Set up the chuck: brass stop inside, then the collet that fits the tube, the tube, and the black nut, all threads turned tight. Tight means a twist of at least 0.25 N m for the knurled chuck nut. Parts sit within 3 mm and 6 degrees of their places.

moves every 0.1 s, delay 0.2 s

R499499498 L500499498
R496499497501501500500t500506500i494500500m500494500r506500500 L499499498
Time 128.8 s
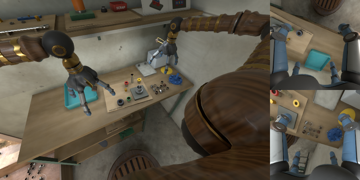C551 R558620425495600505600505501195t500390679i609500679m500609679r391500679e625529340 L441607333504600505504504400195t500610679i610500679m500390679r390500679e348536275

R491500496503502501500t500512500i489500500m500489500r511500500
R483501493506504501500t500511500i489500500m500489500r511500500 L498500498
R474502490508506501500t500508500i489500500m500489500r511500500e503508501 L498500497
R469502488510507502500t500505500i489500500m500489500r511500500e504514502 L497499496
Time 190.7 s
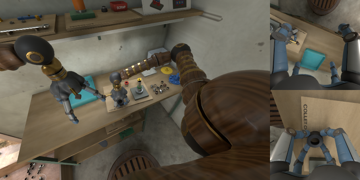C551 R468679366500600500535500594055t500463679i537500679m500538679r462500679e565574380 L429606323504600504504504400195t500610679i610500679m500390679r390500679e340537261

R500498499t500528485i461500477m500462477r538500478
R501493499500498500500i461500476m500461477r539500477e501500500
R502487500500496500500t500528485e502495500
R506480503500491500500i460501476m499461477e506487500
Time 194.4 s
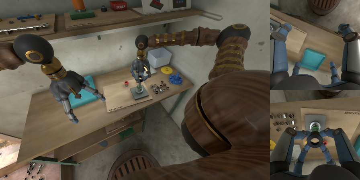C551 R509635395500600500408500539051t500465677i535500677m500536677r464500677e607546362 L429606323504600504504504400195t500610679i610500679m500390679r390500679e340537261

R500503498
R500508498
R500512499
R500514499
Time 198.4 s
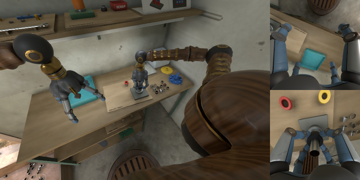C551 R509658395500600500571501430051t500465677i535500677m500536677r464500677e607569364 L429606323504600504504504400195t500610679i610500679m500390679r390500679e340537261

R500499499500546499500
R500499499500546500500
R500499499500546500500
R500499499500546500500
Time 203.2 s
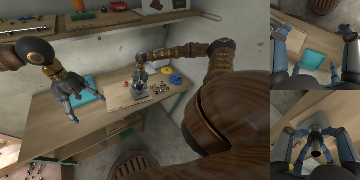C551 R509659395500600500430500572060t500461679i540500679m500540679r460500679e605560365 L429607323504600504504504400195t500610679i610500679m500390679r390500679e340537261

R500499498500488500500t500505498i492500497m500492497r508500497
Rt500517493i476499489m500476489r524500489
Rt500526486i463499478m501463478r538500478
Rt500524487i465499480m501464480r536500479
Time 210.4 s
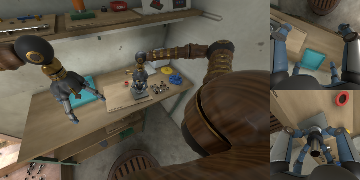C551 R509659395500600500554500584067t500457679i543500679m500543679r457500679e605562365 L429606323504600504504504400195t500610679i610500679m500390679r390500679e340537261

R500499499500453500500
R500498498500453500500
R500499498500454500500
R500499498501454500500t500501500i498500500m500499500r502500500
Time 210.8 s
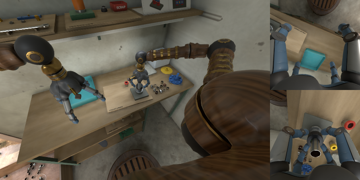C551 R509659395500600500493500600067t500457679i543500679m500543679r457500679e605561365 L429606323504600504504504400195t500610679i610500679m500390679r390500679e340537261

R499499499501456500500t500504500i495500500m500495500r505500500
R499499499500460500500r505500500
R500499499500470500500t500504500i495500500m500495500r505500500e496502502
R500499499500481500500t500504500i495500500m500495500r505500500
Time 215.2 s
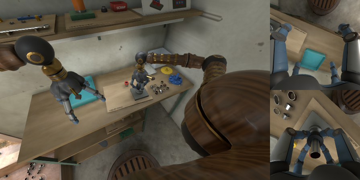C551 R509660395500600500401500489052t500465677i536500678m500537678r464499678e608582362 L429607323504600504504504400195t500610679i610500679m500390679r390500679e340538261

R499498498500500500500t500499500i501500500m500501500r499500500
R500498498500487500500t500499500i501500500m500501500r499500500
R500499499500474500500t500498499i502500499m500502499r499500499
R500499499500464500500t500497499i503500499m500503499r498501499
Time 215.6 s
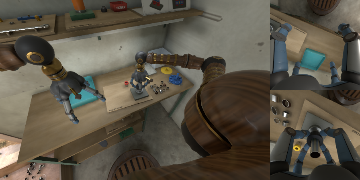C551 R509660395500600500401500486057t500462678i538500678m500539679r461499679e608582362 L429607323504600504504504400195t500610679i610500679m500390679r390500679e340538261

R499499499500457500500t500498500i503500500m500502500
R499499498501454500500
R500499498501454500500t500499501i502500501m500501501r498500501
R500498499500454500500t500498501i502500501m500501501r498500501
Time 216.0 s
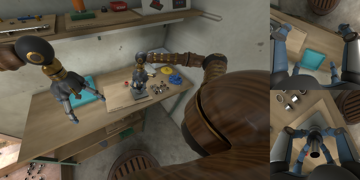C551 R509660395500600500424500435062t500460678i541500678m500541678r459499678e608578363 L429607323504600504504504400195t500610679i610500679m500390679r390500679e340538261

R500499499500454500500
R500499499500453500500m500501500
R500499498500453500500t500499500i501500500
R500498499500454500500r499501500e498495502
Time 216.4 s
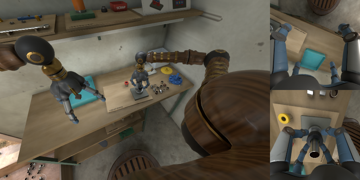C551 R509660395500600500495500400065t500458678i542500679m500543679r458499679e607573363 L429607323504600504504504400195t500610679i610500679m500390679r390500679e340538261

R499498499500454500500
R499499499500454500500
R500499498500454500500
R500499498500453501500
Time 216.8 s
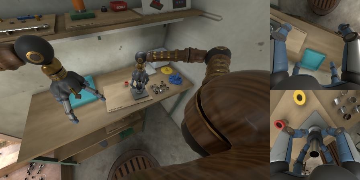C551 R509659395500600500561499421066t500457678i543500679m500543679r457500679e607569364 L429606323504600504504504400195t500610679i610500679m500390679r390500679e340537261

R500499499500453501500
R500499499501454500500
R500499499501454500500e496499502
R499499499500454500500
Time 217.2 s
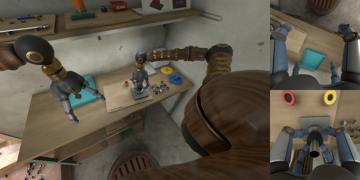C551 R509659395500600500596500472066t500457678i543500679m500543679r457500679e606566364 L429606323504600504504504400195t500610679i610500679m500390679r390500679e340537261

R500499499500454500500
R500499498500454500500
R500498498500454500500
R500499499500453500500e496499502
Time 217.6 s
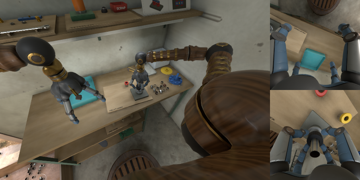C551 R509660395500600500591500541066t500457678i543500679m500543679r457500679e606565365 L429607323504600504504504400195t500610679i610500679m500390679r390500679e340538261

R500499499500453500500
R500499499500454500500
R499498499500454500500
R499499499500454500500
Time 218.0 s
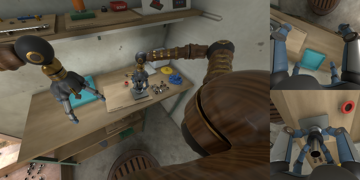C551 R509659395500600500541500591066t500457678i543500679m500543679r457500679e606562365 L429606323504600504504504400195t500610679i610500679m500390679r390500679e340537261

R500499499500454500500
R500499498500454500500
R500499498500453500500i499500500r501500500e496500502
R500499499500455500500t500504500i495500500m500495500r505500500
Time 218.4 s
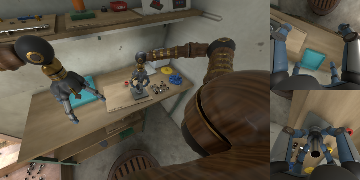C551 R509659395500600500472500596066t500457678i543500679m500543679r457500679e605560365 L429607323504600504504504400195t500610679i610500679m500390679r390500679e340537261

R500499499500459500500
R500499499500468500500t500504500i495500500r505500500
R499499499500479500500t500504500i495500500m500495500r505500500
R499498499501489500500t500504501
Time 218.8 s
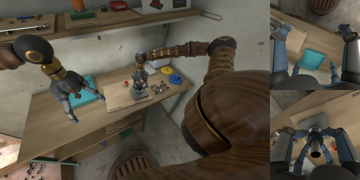C551 R509659395500600500422500562058t500461678i538500679m499539679r461500679e605559365 L429606323504600504504504400195t500610679i610500679m500390679r390500679e340537261

R500499498t500506497i489500495m501489495r512500495
Rt500515493i477500489m501477489r524500488
Rt500517491i473499486m501473486r528500485
Rt500515493i475499488m501475488r526500487
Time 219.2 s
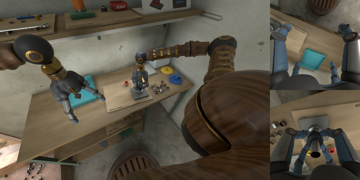C551 R509659395500600500416500554053t500464678i536500678m499536678r464500679e605558365 L429606323504600504504504400195t500610679i610500679m500390679r390500679e340537261

Rt500517492i472499486m500473486r528500486
R500498498500502500500t500519491i470500484m500470485r530500484
R500498499500512500500
R500498499500524500500
R500498498500535500500
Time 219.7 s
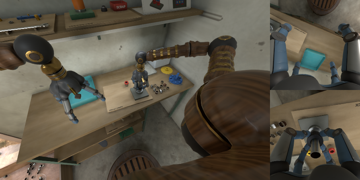C551 R509659395500600500418500557052t500465678i535500678m500536678r464500678e605558365 L429606323504600504504504400195t500610679i610500679m500390679r390500679e340537261

R500498498500543500500e499506501
R500498498500546500500
R500498498500547500500
R500498498500547500500
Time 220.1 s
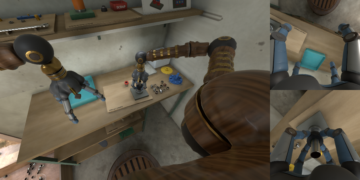C551 R509659395500600500470500595052t500465678i536500678m500536678r465500678e605560365 L429606323504600504504504400195t500610679i610500679m500390679r390500679e340537261

R500498498500547500500e499506501
R500498498500547500500
R500498498500546500500
R500498498500546500500
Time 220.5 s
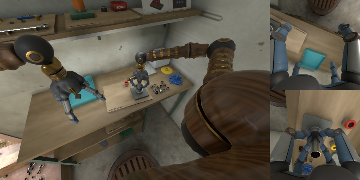C551 R509660395500600500532500595052t500465678i536500678m500536678r465500678e606562365 L429606323504600504504504400195t500610679i610500679m500390679r390500679e340537261

R500498498500547500500e499508501
R500498498500547500500
R500498498500546500500
R500498498500546500500
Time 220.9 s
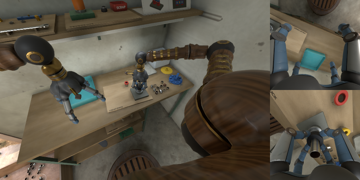C551 R509660395500600500586500550051t500465678i536500678m500536678r465500678e606565364 L429607323504600504504504400195t500610679i610500679m500390679r390500679e340538261

R500498498500547500500
R500498498500547500500e500509500
R500498498500547500500
R500498498500546500500t500519490m499471485
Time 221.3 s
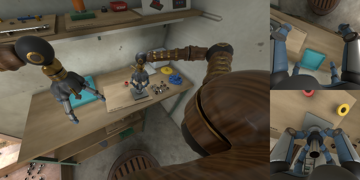C551 R509660395500600500598500481051t500464678i536500678m500535678r465500678e607567364 L429607323504600504504504400195t500610679i610500679m500390679r390500679e340538261

R500498498500546500500
R500498498500547500500
R500498498500547500500t500521489i468501483m499470484r532500483
R500498499500546500500t500522489i467501482m499468483r533500482e497509501
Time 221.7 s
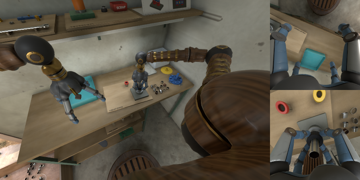C551 R509660395500600500562500421051t500464678i535500678m500535678r464500678e607570364 L429607323504600504504504400195t500610679i610500679m500390679r390500679e340537261

R500498499500546500500r534500482
R500498498500547500500
R500498498500547500500i467500482
R500498498500547500500e498511500
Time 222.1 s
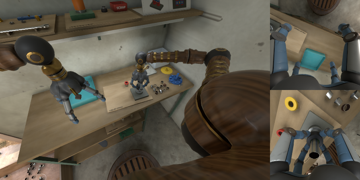C551 R509660395500600500486500401051t500464677i535500678m499535678r464499678e608573363 L429607323504600504504504400195t500610679i610500679m500390679r390500679e340538261

R500498499500546500500
R500498499500546500500
R500498498500547500500
R500498498500545500500
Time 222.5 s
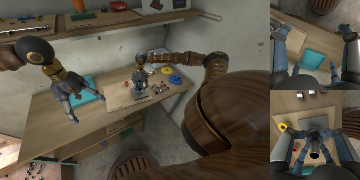C551 R509660395500600500431500428051t500465677i535500678m499535678r464500678e608578362 L429607323504600504504504400195t500610679i610500679m500390679r390500679e340538261

R500498499500542500500
R500498499500534500500t500511495i483500492m500483492r518500492e497511500
R500498498500522499500t500499500i499500500m500499500r500500501
Ri501500500m500501500r499500500
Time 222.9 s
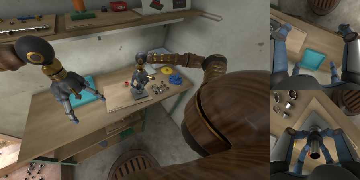C551 R509660395500600500400500491052t500464677i535500678m499536678r464500678e608582362 L429607323504600504504504400195t500610679i610500679m500390679r390500679e340538261

R500498499500496500500t500498500i501500500m500501500r499500500
R500498499500483500500i501500499m500501499r499500499
R500499498500470500500t500498499i502500499m500502499r498500499
R499499498500461500500t500497500i503499500m500502500r497500500
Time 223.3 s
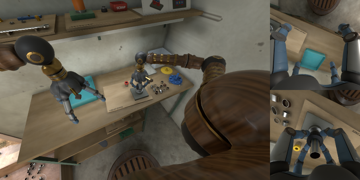C551 R509660395500600500400500493057t500462678i538501679m499538679r462500679e608581362 L429607323504600504504504400195t500610679i610500679m500390679r390500679e340538261

R500499499500456500500t500498500m500502500r497500500
R500499499500453500500i503500500m500502500r497500500
R499499499500452500500t500499501i502500500m501502500
R499499498500452500500t500498501i502500500
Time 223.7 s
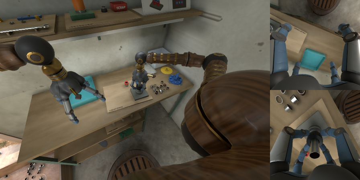C551 R509660395500600500429500430062t500460677i541500678m499541678r458500678e608577363 L429607323504600504504504400195t500610679i610500679m500390679r390500679e340538261

R500498498500453500500t500498501m501502501
R500498499500453500500i501500501e498495502
R500499499500453501500
R500499499500453501500t500499500
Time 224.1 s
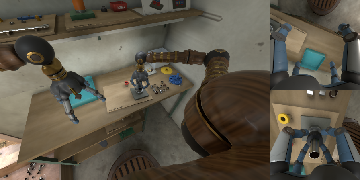C551 R509660395500600500485500401065t500458678i542500678m500542678r457500678e607573364 L429607323504600504504504400195t500610679i610500679m500390679r390500679e340538261

R500499499501452500500
R499499498501452500500
R499499498500453500500
R500498499500453500500
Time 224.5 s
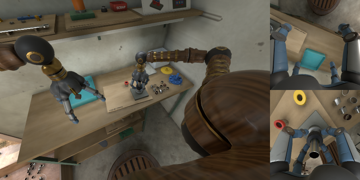C551 R509660395500600500555500417067t500457679i543500679m500543679r457500678e607569364 L429606323504600504504504400195t500610679i610500679m500390679r390500679e340537261

R500499499500453500500e497497502
R500499498500452500500
R500499499500452500500
R500499499500453500500
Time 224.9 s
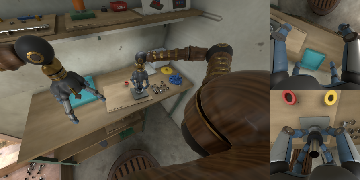C551 R509660395500600500599500484067t500457679i543500679m500543679r457500678e606566364 L429607323504600504504504400195t500610679i610500679m500390679r390500679e340538261

R500499499500453500500
R500499499500453500500e497500502
R499499499500453500500
R499499498500453500500
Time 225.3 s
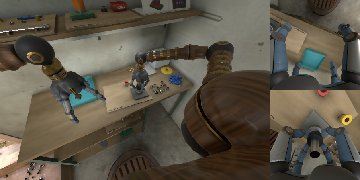C551 R509660395500600500584500554067t500457679i543500679m500543679r457500678e606564365 L429607323504600504504504400195t500610679i610500679m500390679r390500679e340538261

R500499498500452500500
R500499499500454500500t500504500i495500500m500495500r504500500
R500498499500458500500
R500498499500467500500t500504500i494500500m500495500
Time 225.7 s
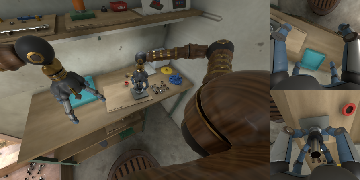C551 R509660395500600500536500593067t500457679i543500679m500543679r457500678e605562365 L429607323504600504504504400195t500610679i610500679m500390679r390500679e340538261

R500499499500478500500t500504500i495500500m500495500r504500500
R500499499500488500500t500504501r504500501
R499499498t500501500i498500499m500499499r501500500
Rt500508496i485499493m500486494r512500495
